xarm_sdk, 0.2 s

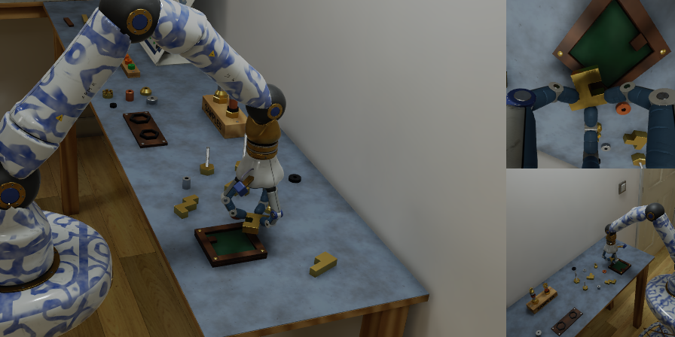R 517 125 45, 1 0 -100, -41 91 0, 26, tips 0 -25 133, 23 14 132, -9 6 132. Base. Camera 194 -1118 881, 21 85 -49, 98 -19 8
arm.set_servo_cartesian([516.7, 124.8, 45.5, -179.9, 0.8, -155.8])
arm.set_gripper_position(155)
arm.move_thumb(0.0, -24.9, 132.8)
arm.move_index(23.3, 13.8, 131.9)
arm.move_middle(-9.3, 5.8, 131.9)
base.move(0.0, 0.0, 0.0)

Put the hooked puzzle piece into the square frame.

arm.set_servo_cartesian([481.6, 126.3, 44.3, -180.2, 0.4, -138.8])
arm.set_gripper_position(69)
arm.move_thumb(0.0, -14.9, 126.8)
arm.move_index(11.3, 6.8, 124.9)
arm.move_middle(1.7, -1.3, 122.9)
base.move(-0.2, 0.0, 0.0)
